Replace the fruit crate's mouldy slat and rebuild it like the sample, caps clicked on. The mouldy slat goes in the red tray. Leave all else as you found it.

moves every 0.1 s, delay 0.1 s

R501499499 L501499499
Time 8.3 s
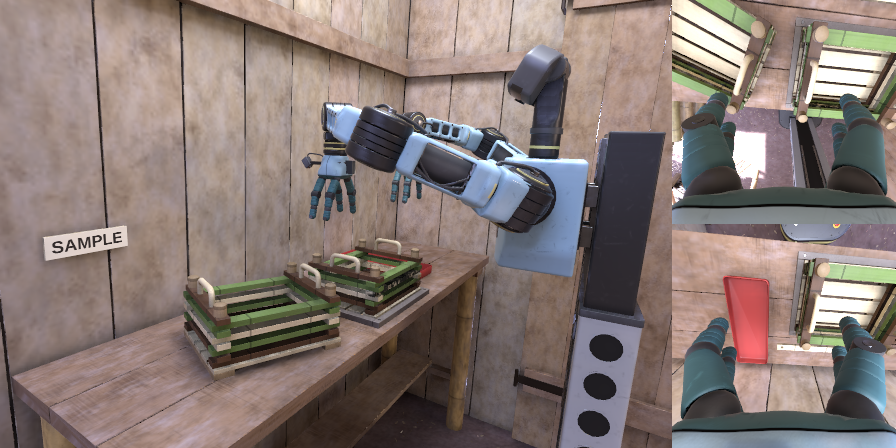C511 R557537576500600500450500413112t519434631i519566631m481566631r481434631e627495603 L500538504500600500550500587112t519566631i519434631m481434631r481566631e518496430

B504501498
B515504492
B528507484
B537509479
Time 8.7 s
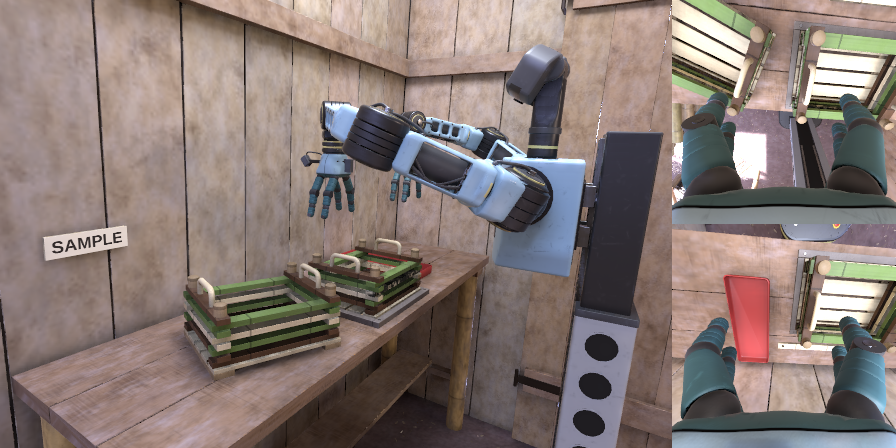C511 R555536578499600500449500414112t519434631i519566631m481566631r481434631e626495603 L498537506500600500551500586112t519566631i519434631m481434631r481566631e515496432

B539510479
L499501500 B534509482
B523506487
hold
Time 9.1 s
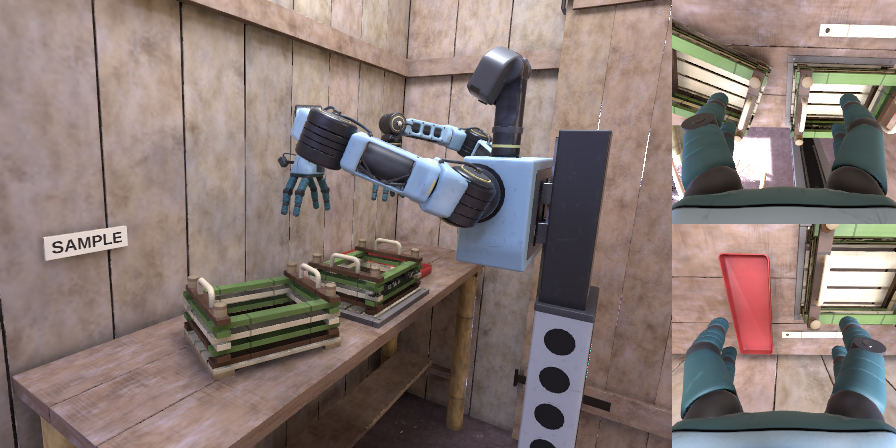C511 R543537587501600500444500417112t519434631i519566631m481566631r481434631e618495608 L482539519501600499556500583112t519566631i519434631m481434631r481566631e497496443

hold
hold
hold
hold
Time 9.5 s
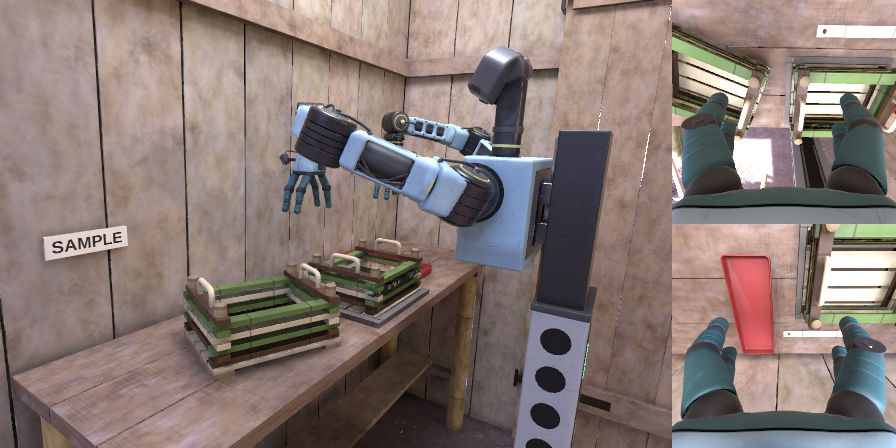C511 R546536587499600500444500417112t519434631i519566631m481566631r481434631e617495608 L484538519500600500556500583112t519566631i519434631m481434631r481566631e495496444

R497502501
hold
hold
hold
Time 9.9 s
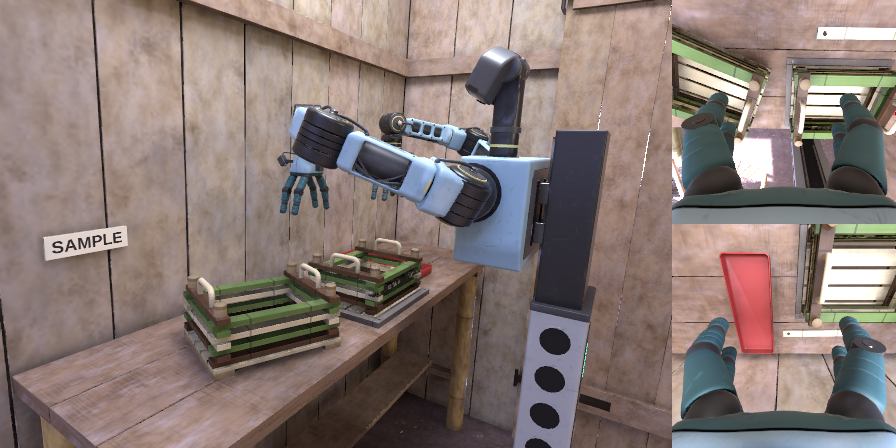C511 R544537588500600500444500417112t519434631i519566631m481566631r481434631e617495608 L482539520500600500556500583112t519566631i519434631m481434631r481566631e495496445

hold
hold
R497502496500496500500t500505500i500495500m500495500r500505500 L501501500t500492500i500508500m500508500r500492500
R494504493500492500500 L503501500t500488500i500512500m500512500r500488500
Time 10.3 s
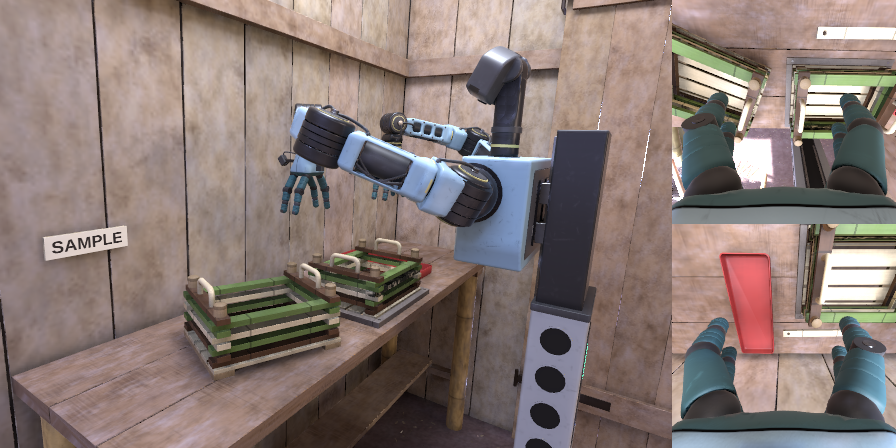C511 R544537587500600500444500417112t519434631i519566631m481566631r481434631e617495608 L482538520500600500556500583112t519566631i519434631m481434631r481566631e495496445

R490506489500488500500t500505500 L504502500t500489500i500512500m500512500r500488500
R488508488500486500500t500504500i500496500m500496500r500504500 L504503500t500489500i500511500m500511500r500489500
R487510488500485500500t500504500i500496500m500496500r500504500 L503504501t500489500i500511500m500511500r500489500
R487511488500484500500t500504500i500496500m500496500r500504500 L504505501t500489500i500511500m500511500r500489500
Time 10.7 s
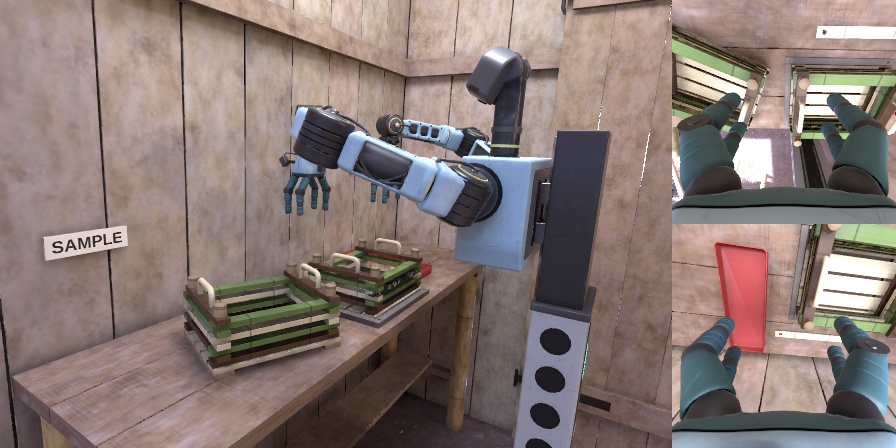C511 R541539584500600500455500411102t519441631i519559631m481559631r481441631e614495608 L483539520500600500556500583086t519550631i519449631m481449631r481552631e495496445

R488511488500484501500t500504500i500496500m500496500r500504500 L504505501t500489500i500511500m500511500r500489500
R488511488500484501500t500504500i500496500m500496500r500504500 L505506501t500489500i500511500m500511500r500489500
R488511488500485501500t500504500i500496500m500496500r500504500 L505507501t500489500i500511500m500511500r500489500
R488511488500485500500t500504500i500496500m500496500r500504500 L506508502t500489500i500511500m500511500r500489500
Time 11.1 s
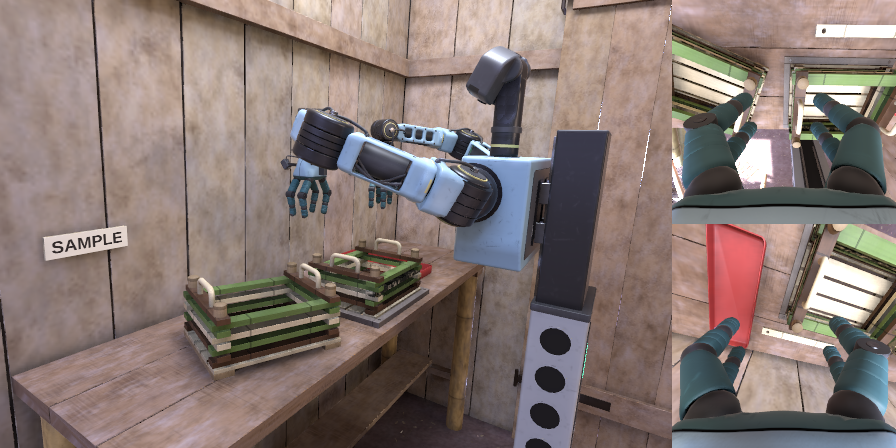C511 R536543580500600500474500403091t519447631i519554632m481554632r481446632e608496607 L485541521500600500556500583055t519535631i519463632m481463632r481537632e494497445

R487512487500485500500t500504500i500496500m500496500r500504500 L506509502t500495500i500510500m500510500r500490500
R487512488500484500500t500504500i500496500m500496500r500504500 L506510502t500496500i500505500m500505500r500495500
R488512488500484500500t500504500i500496500m500496500r500504500 L507510502t500497499i500503499m500503499r500497499
R488511488500484500500t500504500i500496500m500496500r500504500 L507511503t500492498i500508498m500508498r500492498
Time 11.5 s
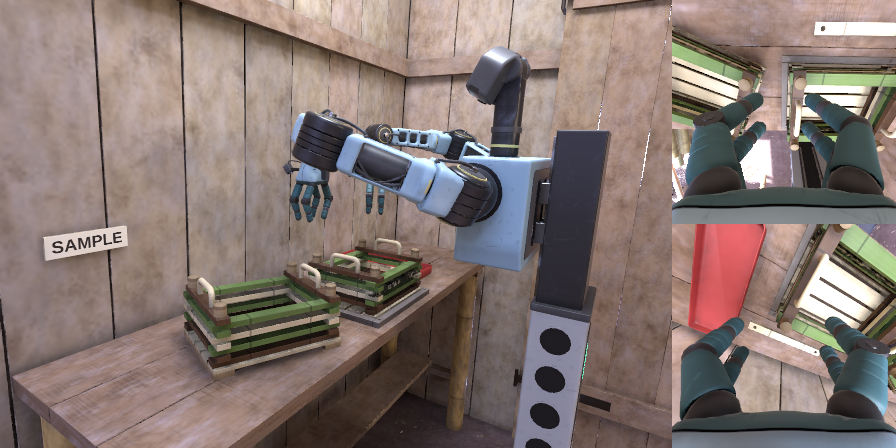C511 R532547577501600500489500401082t519451631i519550631m481550631r481450631e603497606 L486544521500600500556500583041t519528631i519471632m481471632r481529632e494497446

R488511488500485501500t500504500i500496500m500496500r500504500 L507511503t500499500i500502500m500502500r500498500
R488511487500485501500t500504500i500496500m500496500r500504500 L507512503
R488512488500485501500t500504500i500496500m500496500r500504500 L507511502
R488511488500484500500t500504500i500496500m500496500r500504500 L507511502
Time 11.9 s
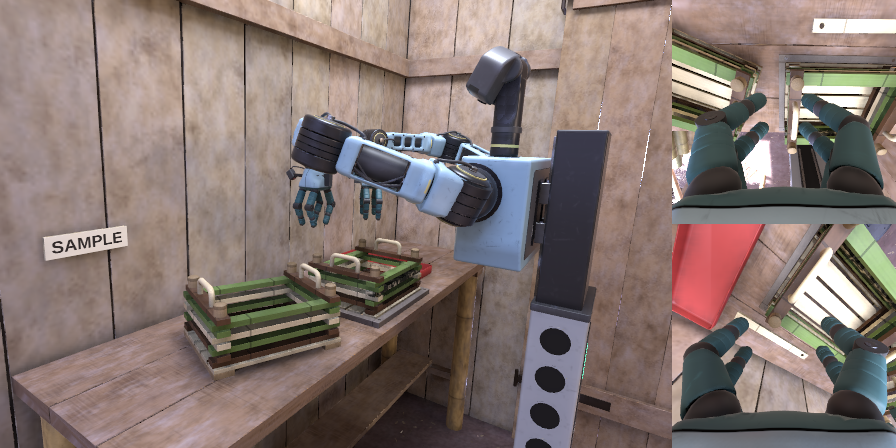C511 R527551573500600500509500400072t519457631i519545631m481545631r481455631e597499604 L488549523500600500556500583036t519526631i519474631m481474631r481526631e494499446

R488512488500484500500t500504500i500496500m500496500r500504500 L507511503
R488511488500484500500t500504500i500496500m500496500r500504500 L507512503
R488512488500485501500t500505500i500496500m500496500r500504500 L506512503
R488512488500485501500t500505500i500496500m500496500r500504500 L506512502
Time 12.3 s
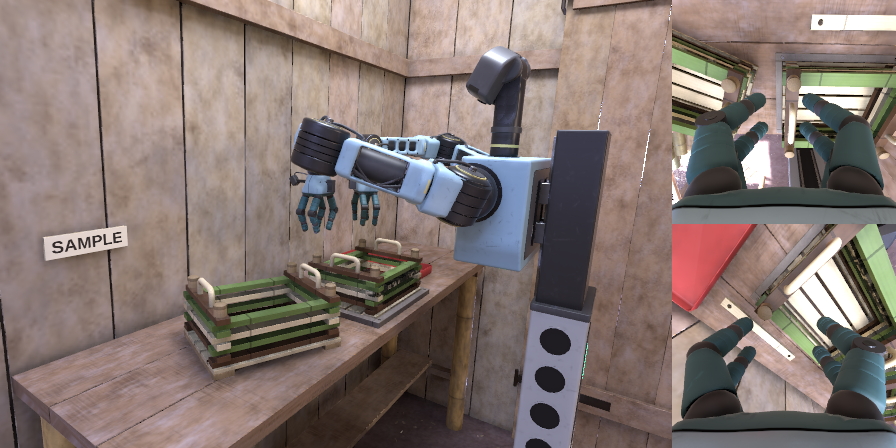C511 R524555569501600500524500403064t519461631i519542631m481542631r481458631e593500602 L490552524500600500556500583037t519527631i519473631m481473631r481527631e493500447

R488511488500484501500t500505500i500496500m500496500r500504500 L506512502
R488511488500484500500t500505500i500496500m500496500r500504500 L506512502500501500500
R488512488500484500500t500505500i500495500m500495500r500505500 L506512502
R488512489500485500500t500505500i500495500m500495500r500505500 L506512502
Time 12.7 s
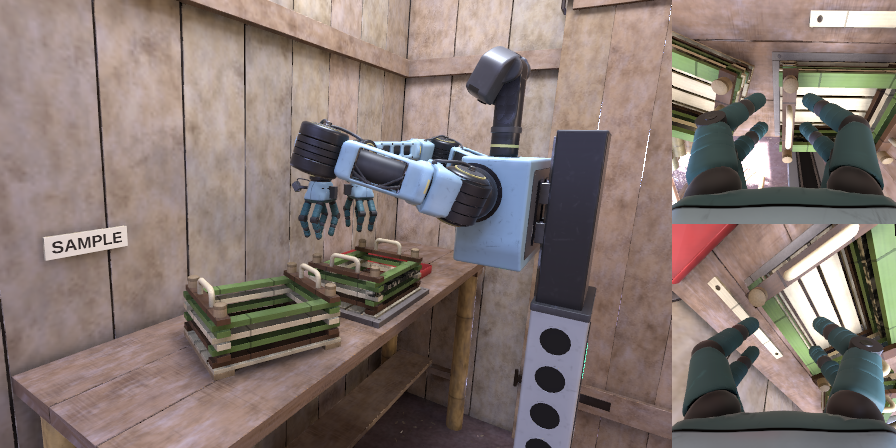C511 R520558565501600500541500409054t519467631i519537631m481537631r481463631e588502600 L492556524500600500556500583037t519527631i519473631m481473631r481527631e493501448

R488513489500485501500t500505500i500495500m500495500r500505500 L505513502
R489513489500485501500t500506500i500495500m500495500r500505500 L505513502
R490514489500484501500t500506500i500495500m500495500r500505500 L504513501
R490514490500484500500t500506500i500494500m500494500r500506500 L504512501
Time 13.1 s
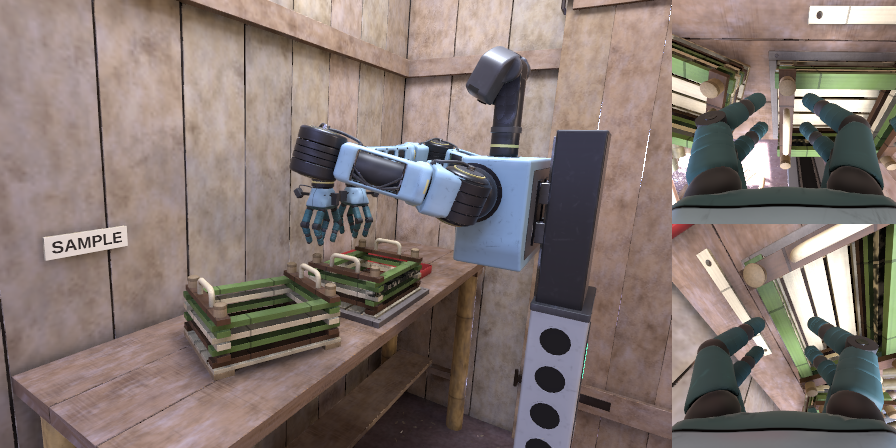C511 R515563562500600500556500417041t519474631i519532631m481532631r481468631e584505597 L493561525500600500557500582037t519527631i519473631m481473631r481527631e493503449

R490515490500484500500t500506500i500494500m500494500r500506500 L503511501
R491516491500485500500t500506500i500494500m500494500r500506500 L503511501
R492517492500485501500t500506500i500494500m500494500r500506500 L502510500
R494517493500485501500t500506500i500494500m500494500r500506500 L502511500
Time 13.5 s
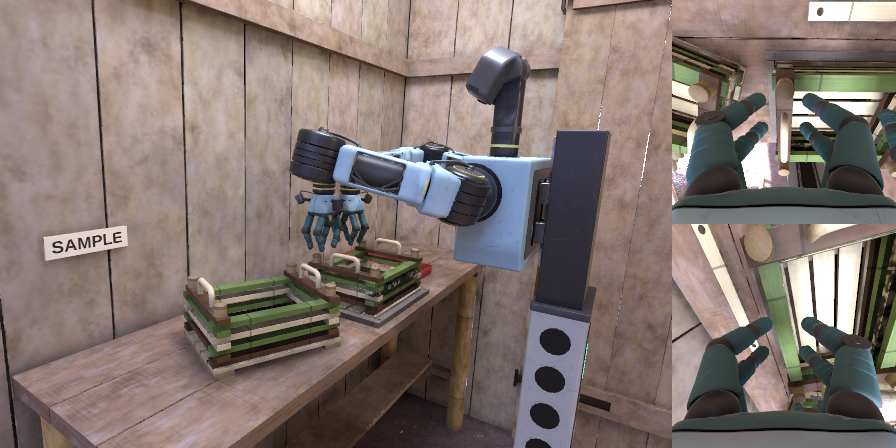C511 R511569559501600500572500430025t519482631i519524632m481524632r481476632e579508594 L494565526500600500557500582037t519527631i519473631m481473631r481527631e492505449

R496517495500486501500t500506500i500494500m500494500r500506500e493506495 L501514500e499504501
R498517496500487500500t500506500i500494500m500494500r500506500 L501519500e499504502
R499516498500491500500t500506500i500494500m500494500r500506500 L501520499
R500515499t500506500i500494500m500494500r500506500 L501518500
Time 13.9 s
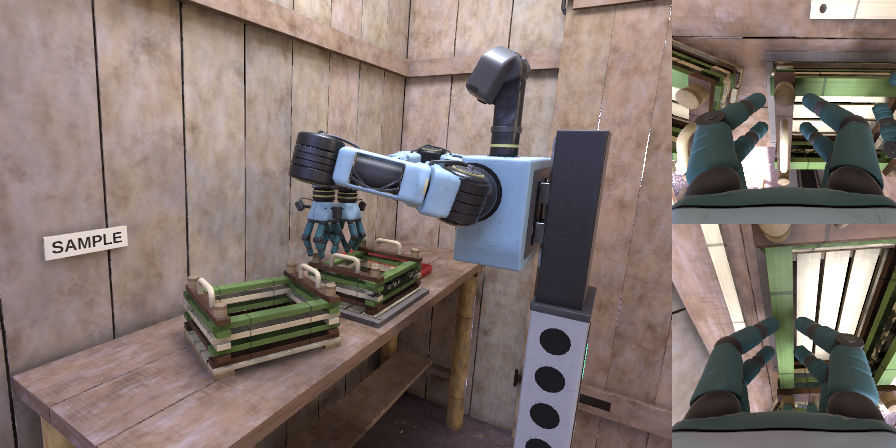C511 R510574557501600500580500441013t519489631i519518632m481518632r481482632e577510593 L494570526500600500557500582037t519527631i519473631m481473631r481527631e492506450

R501513500t500506500i500494500m500494500r500506500 L502512499
R501511500i500494500m500494500r500506500
R501509500i500494500m500494500r500506500
R501509499i500499499m500498499r500506499 L501500500
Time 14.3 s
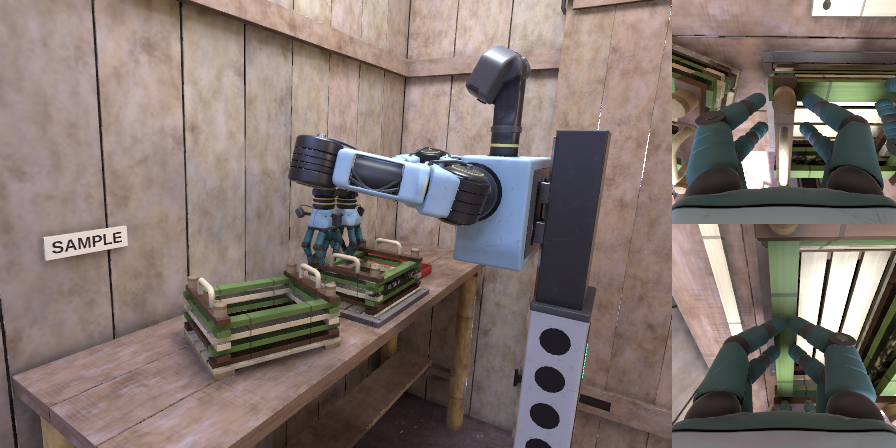C511 R510577557500600500582500443001t519495631i519512632m481513632r481488632e577512593 L494574526500600500557500582037t519527631i519473631m481473631r481527631e492507450

R501510500t500506498i500490496m500490496r500509496
R501512500t500507496i500488494m500487494r500512494
Rt500507497i500486494m500486494r500513494
Rt500505497i500486494m500485494r500515494
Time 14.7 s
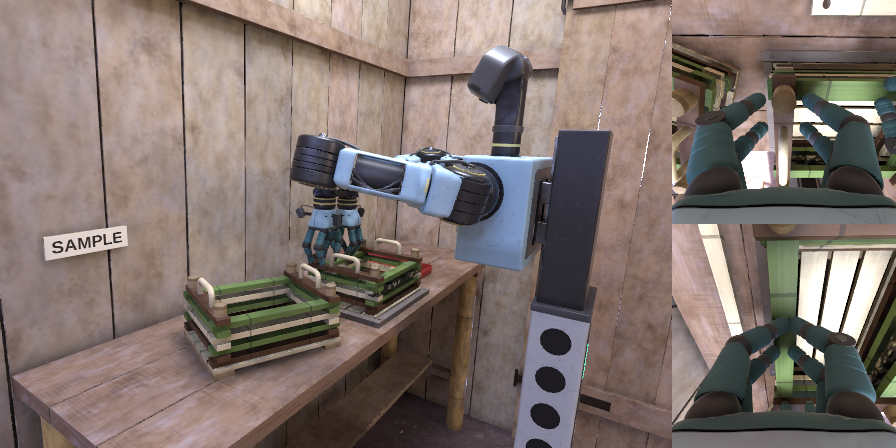C511 R510578557500600500582500443000t519499629i519512631m481512631r481488631e577512593 L494574526500600500557500582037t519527631i519473631m481473631r481527631e492507450

Rt500505497i500485493m500485493r500517493
Rt500506497i500484493m500483493r500518493
Rt500507497i500482492m500482492r500519492
Rt500507496i500481491m500481491r500520491
Rt500508496i500480491m500480490r500522490
Rt500508495i500479490m500478490r500523489
Rt500509495i500478489m500477489r500524489 L499500501
Rt500510495i500476488m500476488r500525488 L498500501
Rt500504498i500484493m500484493r500517493
Rt500497501i500495498m500494498r500508498 L499500500
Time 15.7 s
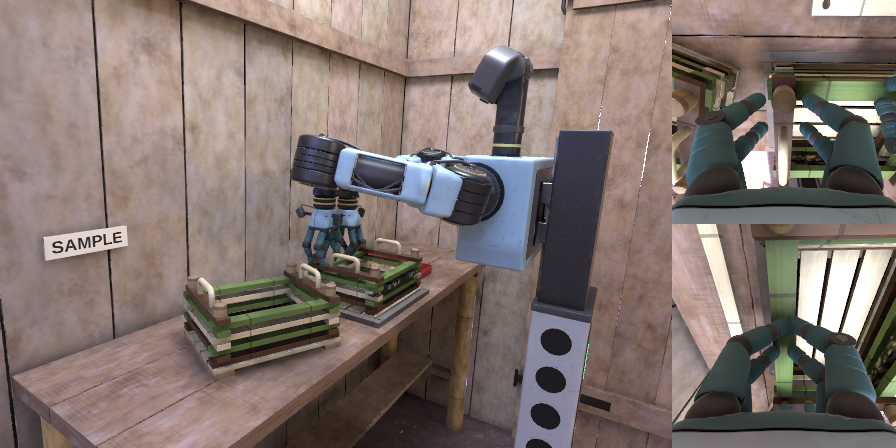C511 R510578557499600500582500443000t519501629i519511631m481512631r481487631e577512593 L494574526500600500557500582037t519527631i519473631m481473631r481527631e492507451

hold
Rt500502498i500489495m500487495r500514495
Rt500512493i500474487m500473486r500528486
Rt500515491i500470483m500469482r500531482 Lt500497499i500504499m500504499r500496499
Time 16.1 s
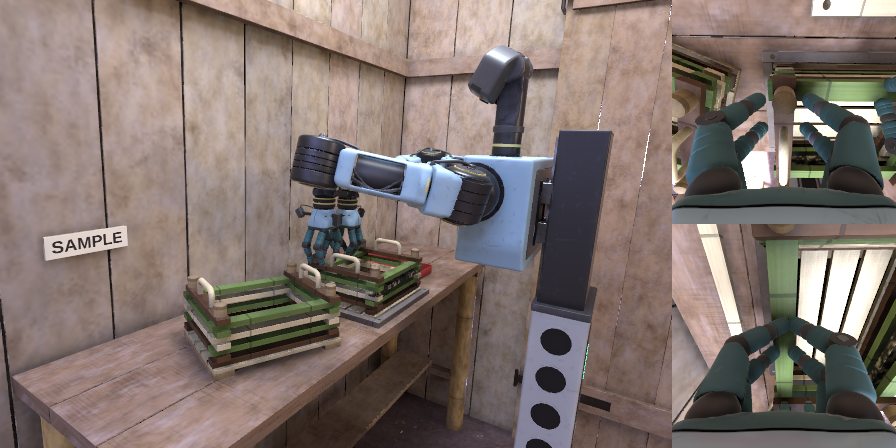C511 R510578557499600499582500443000t519499629i519512631m481512631r481488631e577512593 L494574526500600500557500582037t519527631i519473631m481473631r481527631e492507450

Rt500514491i500469482m500468481r500533481 L500500500t500494499i500510498m500510498r500491498
Rt500514491i500468481m500468480r500534480 Lt500495500i500505500m500505500r500495500
Rt500514491i500467480m500467479r500535479 Lt500496500i500504500m500504500r500496500
Rt500515491i500466479m500466478r500535478 Lt500496501i500503501m500503501r500497501
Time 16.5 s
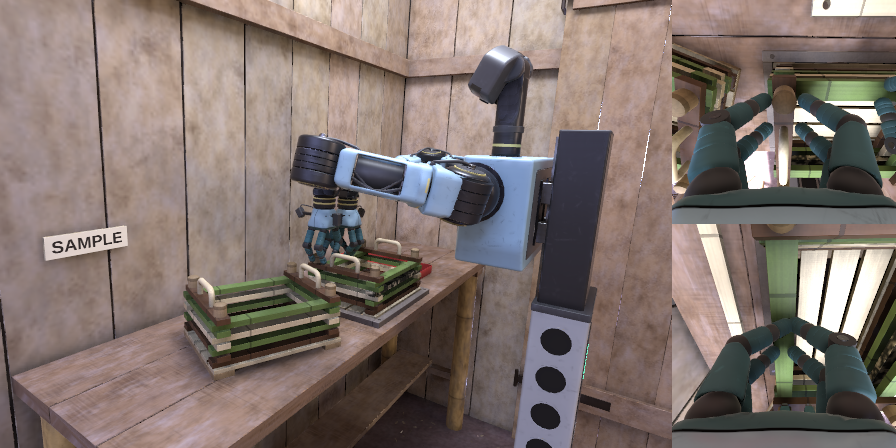C511 R510578557499600499582500443000t519502627i519512631m481512631r481487631e577512593 L494573526500600500557500582026t519521631i519480631m481480631r481521631e492507450

Rt500515490i500465478m500465477r500536477 Lt500496500i500504500m500504500r500496500
Rt500513491i500468480m500467479r500534479 Lt500496500i500504500m500504500r500496500
Rt500507496i500477488m500475487r500526487 L500501501t500501500i500499500m500505500r500495500
Rt500501499i500486494m500484493r500517493 Lt500501500
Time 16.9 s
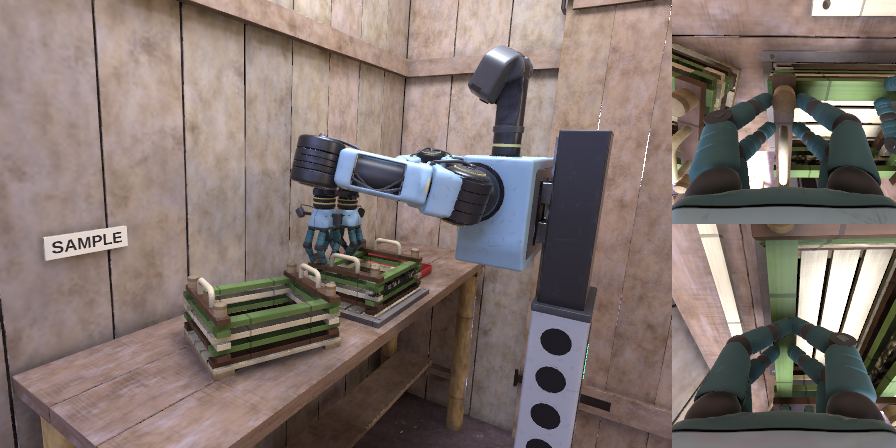C511 R510578557499600499582500443000t519502627i519512631m481512631r481487631e577512593 L494573526500600500557500582021t519519631i519481631m481484631r481517631e492507450

Rt500494502i500496499m500494498r500507498 Lm500504500r500496500
Ri500497499 Li500501500m500505500r500495500
Lm500505500
Rt500503498i500490496m500487495r500514495 L500500500i500501500m500505500r500496500
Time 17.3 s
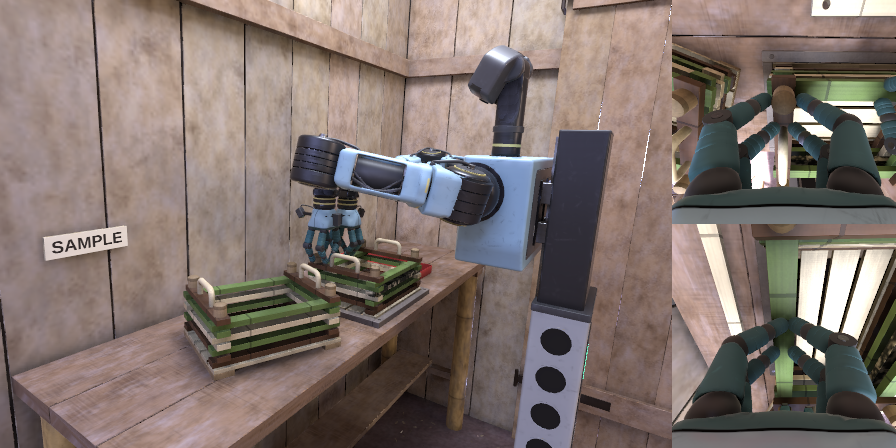C511 R510578557499600499582500443000t519497629i519512631m481512631r481488631e577512593 L494574526500600500557500582023t519520631i519480631m481489631r481512631e492507451

Rt500513493i500476487m500473486r500528486 Lm500505500r500495500
Rt500521486i500464475m500462474r500539474 Lm500505500
Ri500463474m500461473r500540473 Lr500495500
Rt500516489 Lt500494498i500510497m500507496r500493496
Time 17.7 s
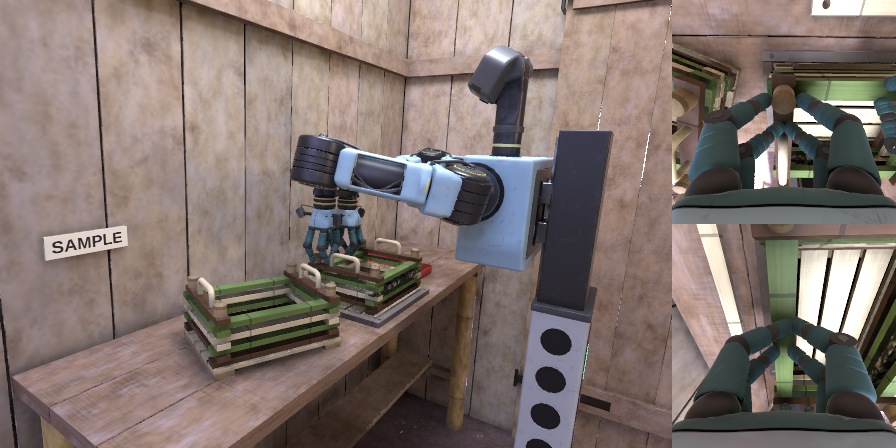C511 R510578557499600499582500443000t519503625i519512630m481512631r481487631e577512593 L494574526500600500557500582023t519520631i519480631m481494631r481508631e492507450

Lt500485494i500523490m500519488r500481488
Rt500516490 Lt500478490i500533482m500530479r500471479
Ri500462474 Lt500478490i500533481m500530479r500470479
Rt500515490i500463474 L499499501r500471480
Rt500510493i500470481m500467480r500534480 L499498501
Rt500504497i500478488m500475487r500526487 L499496501
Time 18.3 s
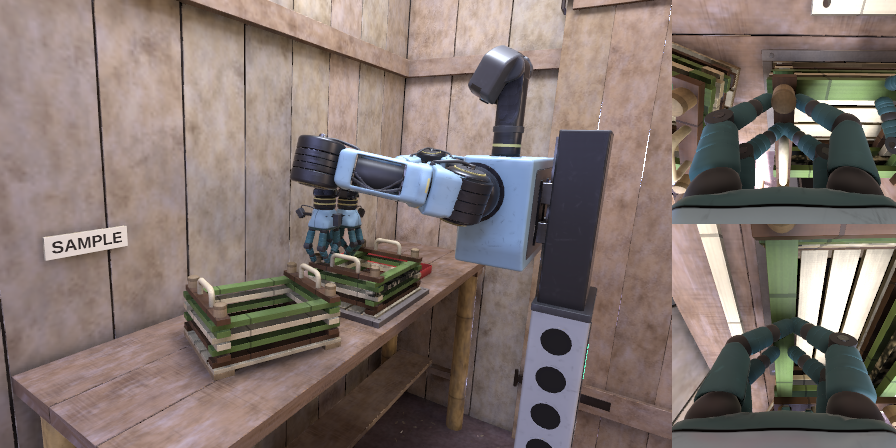C511 R510578557499600499582500443000t519503626i519512630m481512631r481488631e577512593 L494574525500600499557500582017t518516630i519483630m481496630r481505630e492508451

Rt500498501i500488495m500484494r500517494 L499495501
Rt500493503i500497499m500494498r500507498 L499495501
Ri500498499 L499497500t500485494i500525488m500523486r500478487
R501510500 L499497500t500492497i500516494m500514492r500486493
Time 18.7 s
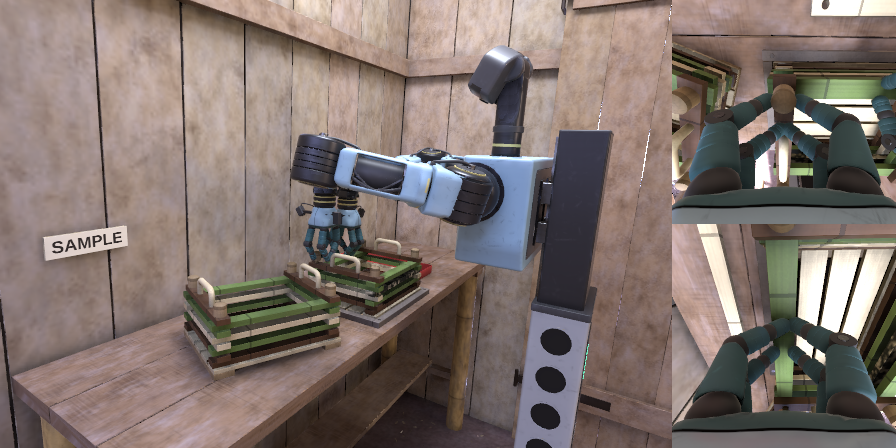C511 R510578557499600499582500443000t519498628i519512630m481512631r481487631e577512593 L494572526500600500557500582016t518516630i519483630m481496630r481505630e492507450

Rt500503498i500491496m500487495r500514495 L499497500i500515494m500513493r500487493
Rt500513493i500476487m500473486r500527486 L500497501r500487493
Rt500521486i500464475m500462474r500539474
Rt500519488i500463475m500461474r500540473
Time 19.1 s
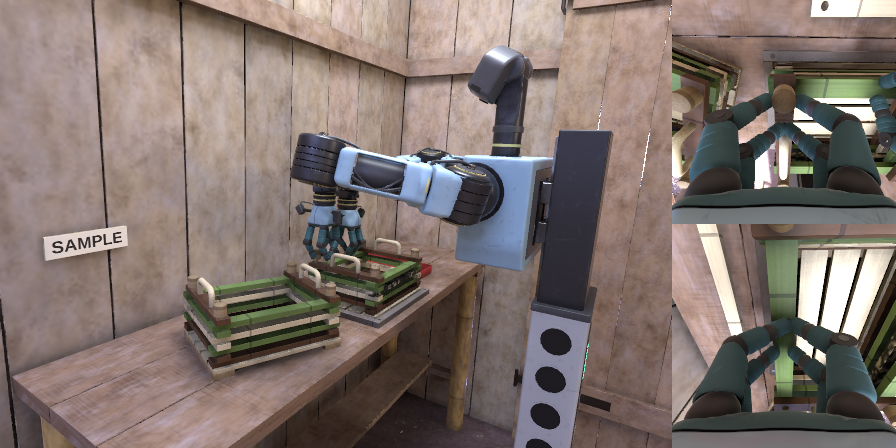C511 R510578557499600499582500443000t519501626i519512630m481512631r481487631e577512593 L494571526500600500557500582018t518517630i519483631m481495630r481506630e492507450

Rt500516490
hold
Rm500462473
Rt500516490i500463474
Rt500515490
R501506500t500512492i500467478m500464477r500537476 L499497500t500493498i500513495m500511494r500489494
R501500500t500501498i500479489m500476488r500525488 L500492500t500494498i500511496m500510495r500491495
R503492499t500488503i500496499m500493498r500508498 L497483500500498500500t500495499i500510497m500508496r500492496
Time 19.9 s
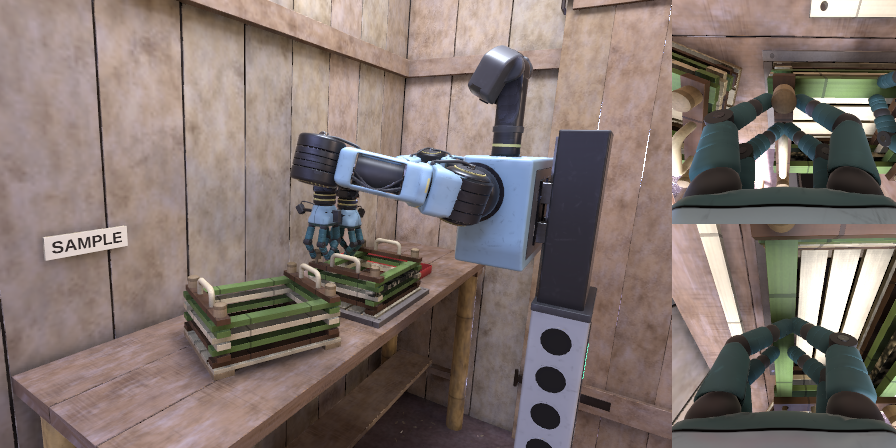C511 R510578557499600499582500443000t519503626i519512630m481511631r481487631e577512593 L494571526500600500557500582018t518517630i519483631m481495630r481506630e492507450

R507483497t500483504i500503501m500499500r500502500 L493474500500493500500i500509497r500492497
R515477491t500486504i500504502 L482472501500488500500t500495499m500507497r500493497
R525477485t500493502 L469477502500484501500i499508497
R534483479t500499501i500501501m500501500 L458490503500481501500m500506497r500493497
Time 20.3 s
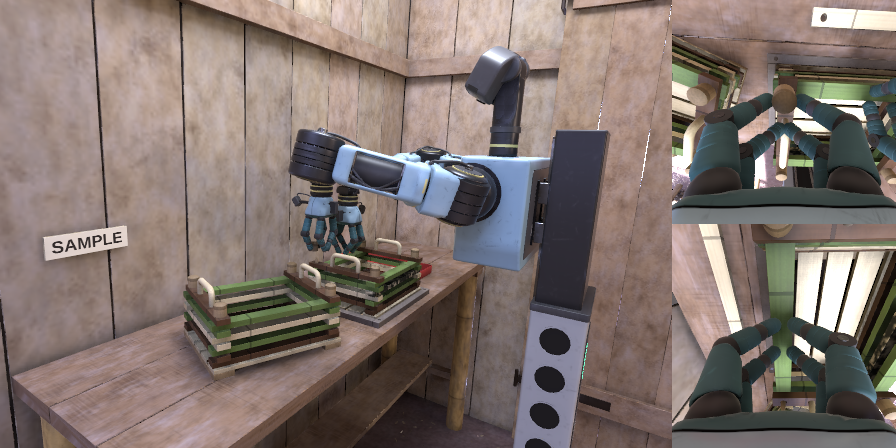C511 R511574556500600500582500443009t519487630i519512631m481510631r481489631e578510594 L491565526500600500552500586019t518518631i519483631m481495630r481507630e492504450

R540489475 L452505503500480501500m500507497
R545494473t500502500 L453523504500479500500t500494498i499510497m500509496r500491496
R547497472i500498499 L459538503500478501500t500493497i499512496m500510495r500490495
R549500471t500501500 L468550502500477501500t500492497i499513495m500511494r500488494
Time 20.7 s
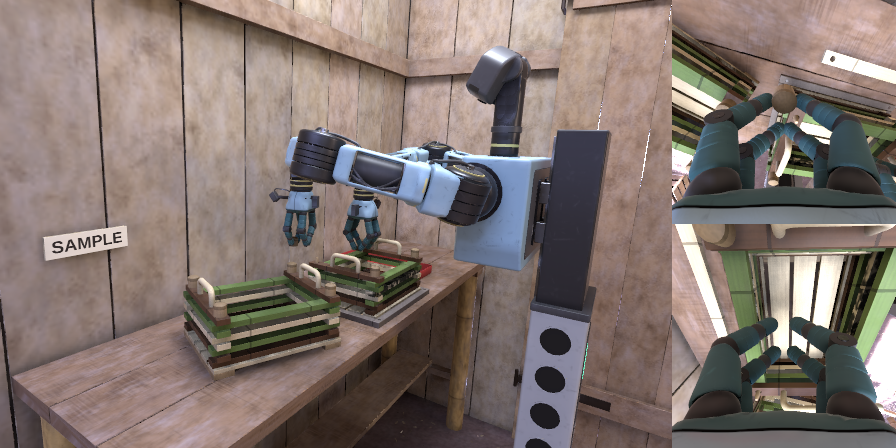C511 R523570549500600500582501443011t519487631i519514632m481511631r481489631e582507597 L477564527501600500532500595019t518518631i519483631m481495630r481507630e492505452

R549501470 L477558501500477501500t500491497i499515495m500513494r500487494
R547503471i500499500 L485562500500477501500t500490497i499516494m500514493r500486493e499524512
R542506474t500501500e503496501 L492564500501477501500i499516494
R535510479i500499500 L496560500501479501500i499516494
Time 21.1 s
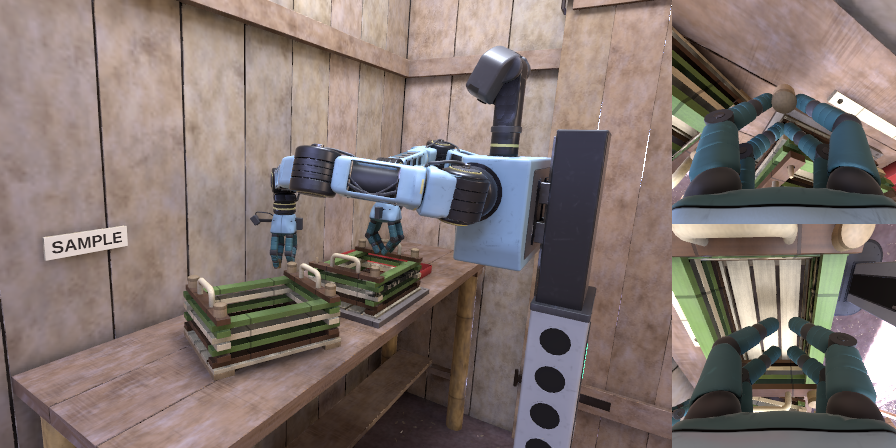C511 R538570540500600501582501443008t519488631i519512631m481511631r481489631e585505599 L467581528501600499507500600018t518517630i519483631m481495630r481506630e491513456

R525514485 L499553500500482501500i499516494
R516515491 L501541500500487501500
R508516495 L502528500500492501500
R505513498 L501517499
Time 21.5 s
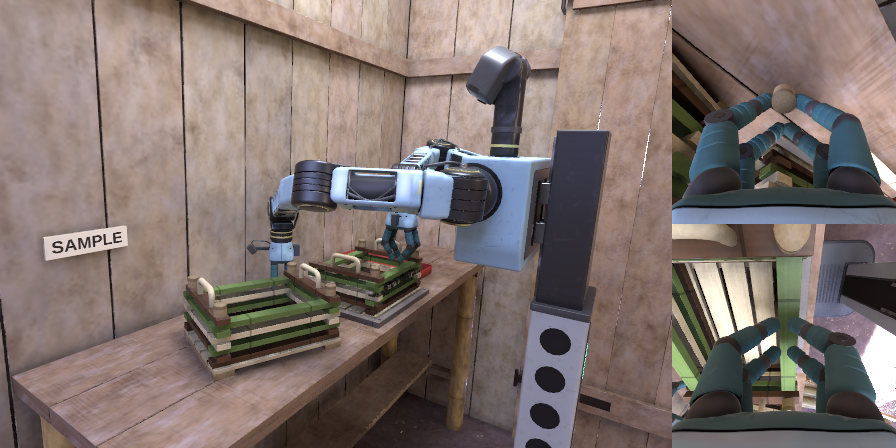C511 R547574534500600500582500443007t519488631i519512631m481511631r481489631e585505599 L466599528501600500485501599018t518517630i519483631m481495630r481506630e491520460

Lt500494498i499511496m500509496r500491496
Lt500497499i499506498m500505498r500495498
Li499507498
Li499507498
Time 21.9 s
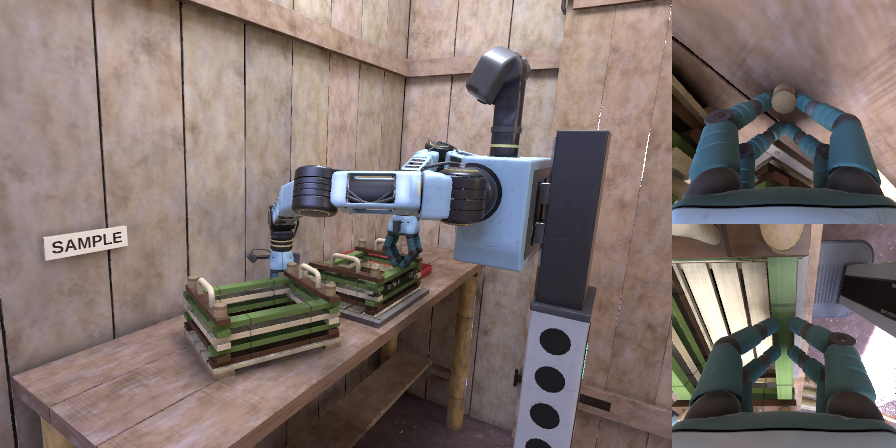C511 R548577534500600500582500443007t519488631i519511631m481511631r481489631e585506599 L466603528500600500482500598019t518518630i519482631m481495630r481507630e491522460

Li499507498
hold
hold
L502499500
L503499499
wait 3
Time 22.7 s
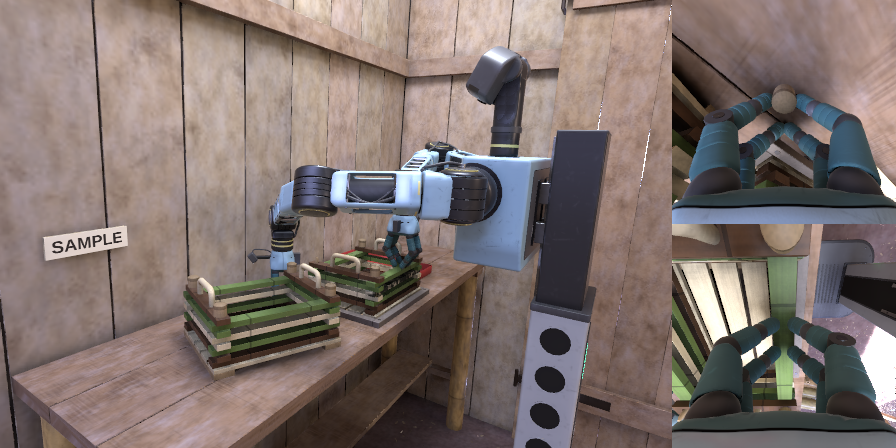C511 R548577534500600500582500443007t519488631i519511631m481511631r481489631e585506599 L467603528500600500482500598019t518518630i519482631m481494630r481507630e491522460

Li499507498
Li499507498
Rt500503500i500495500m500496500r500505500 Lt500497499i499506498m500505498r500495498
L501500500t500499499i500502499m500502499r500498499
Rt500504500i500495500m500496500r500505500 Lt500501500i500499500m500499500r500501500
Rt500504500i500496500m500496500r500504500 L502501500t500503500i500497500m500497500r500503500
Rt500504501i500497500m500496500 Lt500505500i500495500m500495500r500505500
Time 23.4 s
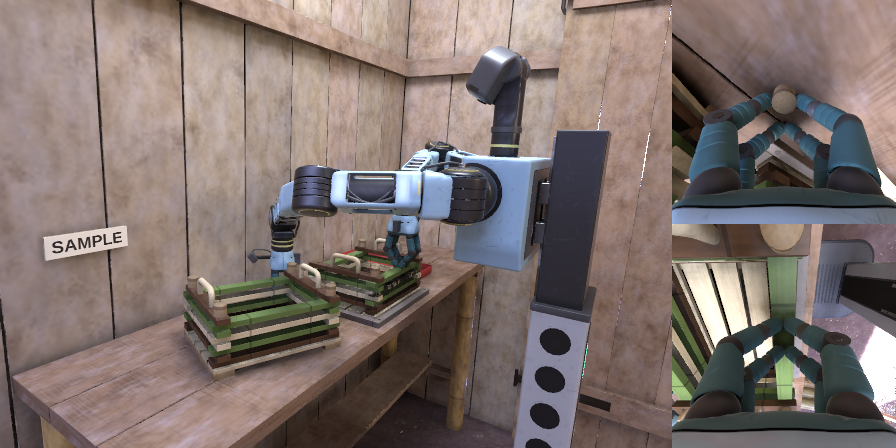C511 R548577534500600500582500443000t519491631i519507631m481508631r481493631e585506599 L467603528500600500482500598021t518519630i519481631m481494631r481508630e491522460

Rt500501500i500496499m500497499r500504499 Lt500512500i500489500m500481500r500518500
Rt500505498i500490496m500491496r500510496 L501498500t500507500i500493500m500482500
Rt500504498i500492497m500493497r500508497 L501492500t500503500m500486500r500513500
Rr500507497 L501482499
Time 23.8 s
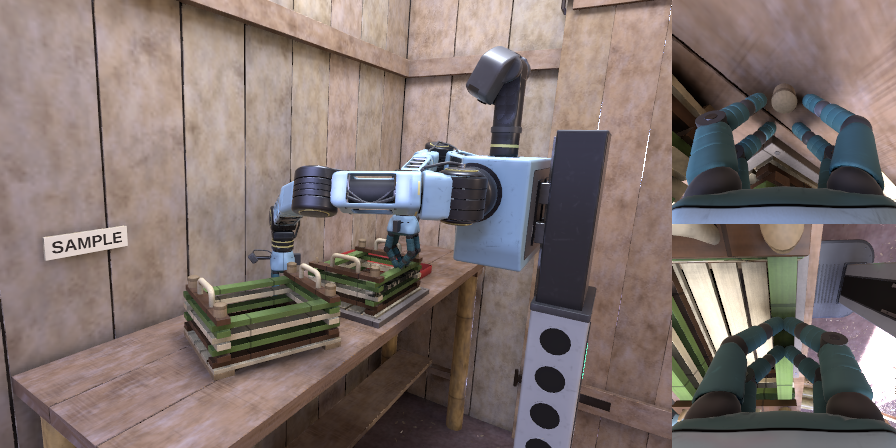C511 R548577534500600500582500443000t519493631i519506632m481507631r481494632e585506599 L467603528500600500482500598039t518528630i519473631m481480631r481521631e491522460

L501467499m500497500
Rr500506497 L501452499
Rt500503498i500494497m500494497 L501441500
L501435500
